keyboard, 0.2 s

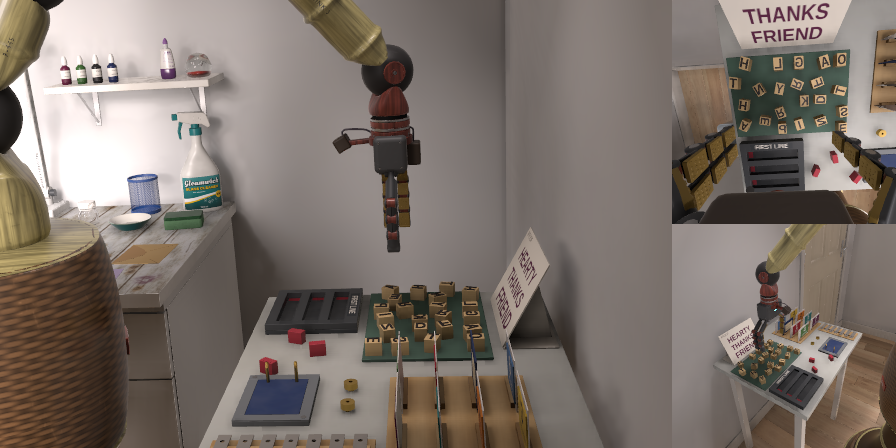R 76 402 1342, 1 100 0, -11 0 -99, 132. Base. Camera 550, -2 27 96, 100 6 0

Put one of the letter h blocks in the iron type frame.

> d26 f5 w14 e2 x40
